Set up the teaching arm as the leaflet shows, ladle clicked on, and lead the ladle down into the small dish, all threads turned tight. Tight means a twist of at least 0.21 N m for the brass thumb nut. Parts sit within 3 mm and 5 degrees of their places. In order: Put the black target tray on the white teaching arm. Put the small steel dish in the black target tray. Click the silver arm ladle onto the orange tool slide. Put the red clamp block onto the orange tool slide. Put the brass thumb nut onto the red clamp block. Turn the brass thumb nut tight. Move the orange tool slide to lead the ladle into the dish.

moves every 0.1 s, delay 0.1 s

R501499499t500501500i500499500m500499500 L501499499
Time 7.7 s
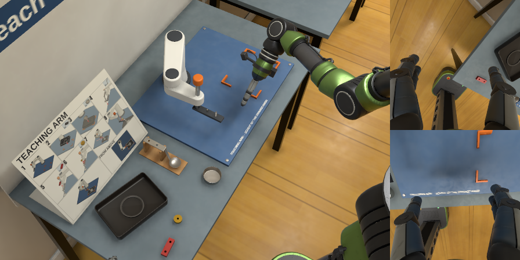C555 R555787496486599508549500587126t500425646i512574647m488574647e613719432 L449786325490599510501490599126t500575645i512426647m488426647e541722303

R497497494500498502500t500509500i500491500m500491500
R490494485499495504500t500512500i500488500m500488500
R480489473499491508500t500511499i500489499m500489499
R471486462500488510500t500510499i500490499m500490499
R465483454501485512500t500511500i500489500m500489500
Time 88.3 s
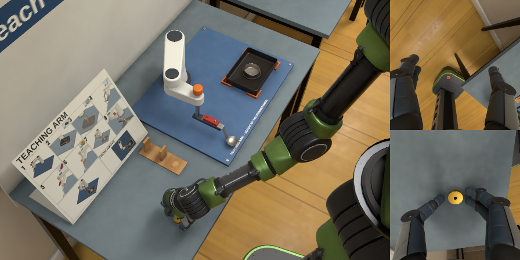C555 R490823390500600500576500435038t500472645i512527646m488527646e572719400 L439783301488599508481490598126t500575645i512426647m488426647e533719298

Rt500505500i500496500
Rt500505500i500496500m500495500
Rt500505500i500496500m500495500
Rt500505500i500496500m500495500
Rt500505500i500496500m500495500
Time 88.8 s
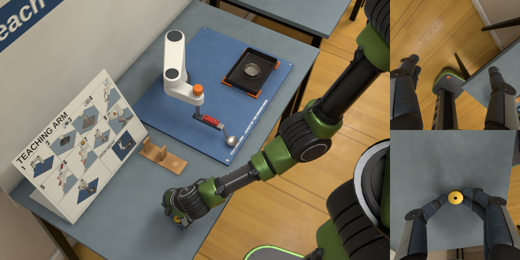C555 R490823390500600500576500435024t500479645i512521646m488520646e572719400 L438783301488599508481490598126t500575645i512426647m488426647e533719298

Rt500500499i500501500m500495500
Rt500503499i500498500m500498500
Rt500507497i500495498m500496498
Rt500511497i500493498m500494498
Rt500508498i500495499m500495498
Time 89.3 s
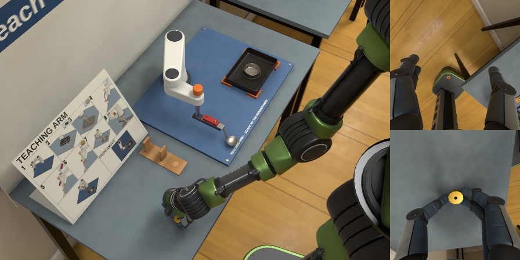C555 R490823390500600500576500435020t500481645i512519647m488517647e572719400 L439783301488599508481490598126t500575645i512426647m488426647e533719298

Rt500507498i500495499m500494498
Ri500494498
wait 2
R502488503500501500500t500508497
R503477507500502500500m500493497
R510470522500505498500i500493498
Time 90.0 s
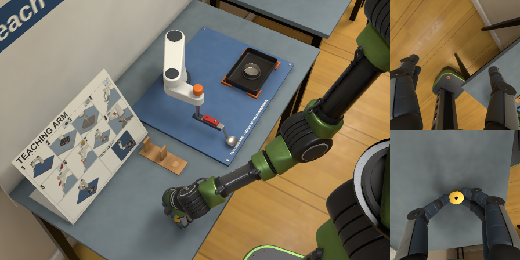C555 R490821390500600500575500434019t500482645i512519646m488518647e573719400 L438783301488599508481490598126t500575645i512426647m488426647e533719298

R517470538501508496500t500508497m500492497
R523471551501509495500t500509497i500492498
R524472556501507496500
R525473558501505498500i500492497
R525474558501504500500
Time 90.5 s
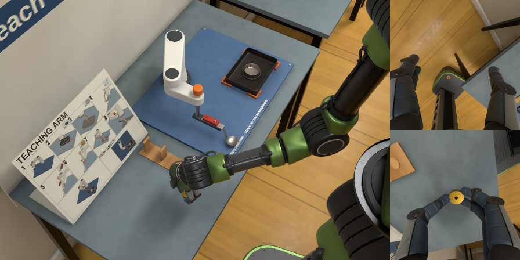C555 R497809408505600501568497427019t500482645i512519647m488517646e586723406 L439783301488599508481490598126t500575645i512426647m488426647e533719298

R526474558501504503500
R527474558501505505500
R529475558501505507500
R530475558502506508500
R530476558502508508500
